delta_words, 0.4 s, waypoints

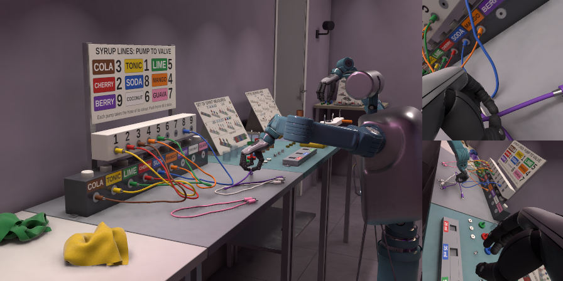R 574 234 2442, -15 98 -12, -87 -19 -45, 24, tips 15 27 124, 24 67 126, 6 66 125. L 158 477 1904, -2 100 -7, 99 3 14, 0, tips 16 -34 107, 19 -49 109, 6 -44 64. Base. Camera 520, 0 18 98, 100 0 0

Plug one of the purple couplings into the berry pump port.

R left 1 tipaway 0 open 1t500501500i500499500m500500500 L left 1 tipaway 1 tipleft 1 open 93t500545516i501448517m498440562 B500500500
